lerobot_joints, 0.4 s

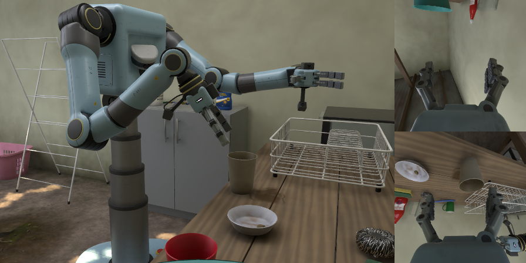R joints 18 21 119 32 -99 -5, 515 -274 155, 51 20 -83, -35 94 0, 104. L joints 55 -11 46 78 -62 -79, 713 -87 297, 35 -94 -1, 94 35 -1, 104. Torso joints 433. Camera 774 -1041 348, -40 89 -21, 91 41 0
{"right_j1.pos": 18.1, "right_j2.pos": 21.0, "right_j3.pos": 118.8, "right_j4.pos": 31.8, "right_j5.pos": -98.8, "right_j6.pos": -5.4, "right_grip.pos": 100, "left_j1.pos": 55.4, "left_j2.pos": -11.2, "left_j3.pos": 46.2, "left_j4.pos": 77.7, "left_j5.pos": -62.1, "left_j6.pos": -78.6, "left_grip.pos": 100, "t1.pos": 433.0}

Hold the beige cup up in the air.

{"right_j1.pos": 19.9, "right_j2.pos": 10.3, "right_j3.pos": 116.9, "right_j4.pos": 22.1, "right_j5.pos": -100.6, "right_j6.pos": -10.6, "right_grip.pos": 100, "left_j1.pos": 55.3, "left_j2.pos": -11.2, "left_j3.pos": 46.3, "left_j4.pos": 77.6, "left_j5.pos": -62.1, "left_j6.pos": -78.6, "left_grip.pos": 100, "t1.pos": 433.0}
